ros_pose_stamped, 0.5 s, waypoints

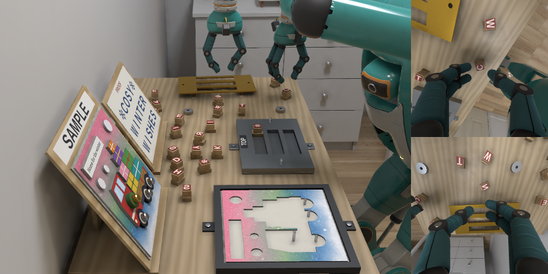R 479 -204 954, 1 0 -100, 99 -13 1, 20, tips 0 -19 146, 12 18 147, -12 19 146. L 309 -183 919, 1 0 -100, -98 -19 -1, 29, tips 0 23 146, 12 -22 146, -12 -22 146. Base. Camera 759 965 1408, -17 -86 -49, -98 20 -1
right_pose: {position: {x: 0.4790, y: -0.2042, z: 0.9535}, orientation: {x: 0.752, y: 0.660, z: 0.003, w: 0.003}}
right_gripper: {position: 0.0205}
right_thumb: {thumb_x: 0.0000, thumb_y: -0.0191, thumb_z: 0.1457}
right_index: {index_x: 0.0115, index_y: 0.0183, index_z: 0.1467}
right_middle: {middle_x: -0.0115, middle_y: 0.0187, middle_z: 0.1464}
left_pose: {position: {x: 0.3088, y: -0.1829, z: 0.9185}, orientation: {x: -0.772, y: 0.636, z: -0.006, w: 0.004}}
left_gripper: {position: 0.0287}
left_thumb: {thumb_x: 0.0000, thumb_y: 0.0234, thumb_z: 0.1456}
left_index: {index_x: 0.0115, index_y: -0.0224, index_z: 0.1464}
left_middle: {middle_x: -0.0115, middle_y: -0.0224, middle_z: 0.1464}
base: {forward: 0.0000, left: 0.0000, turn_left: 0.000}

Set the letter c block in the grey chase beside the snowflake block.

right_gripper: {position: 0.0210}
right_thumb: {thumb_x: 0.0000, thumb_y: -0.0197, thumb_z: 0.1460}
right_index: {index_x: 0.0115, index_y: 0.0185, index_z: 0.1467}
right_middle: {middle_x: -0.0115, middle_y: 0.0188, middle_z: 0.1463}
left_pose: {position: {x: 0.3077, y: -0.1839, z: 0.8839}, orientation: {x: -0.772, y: 0.636, z: -0.006, w: 0.004}}
left_gripper: {position: 0.0292}
left_thumb: {thumb_x: 0.0000, thumb_y: 0.0237, thumb_z: 0.1451}
left_index: {index_x: 0.0115, index_y: -0.0223, index_z: 0.1461}
left_middle: {middle_x: -0.0115, middle_y: -0.0223, middle_z: 0.1461}
